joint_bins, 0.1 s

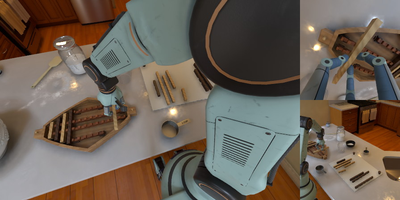R joints -37 11 114 0 44 -51, 332 276 101, 2 11 -99, 4 99 11, 24, tips 0 -12 147, 20 13 147, -21 13 147. Torso joints 276. Base. Camera 37 190 596, 49 -15 -86, -30 -96 0

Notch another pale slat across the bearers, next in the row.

119 135 118 128 128 136 16 128 128 128 128 128 128 128 128 128 128 128 128 128
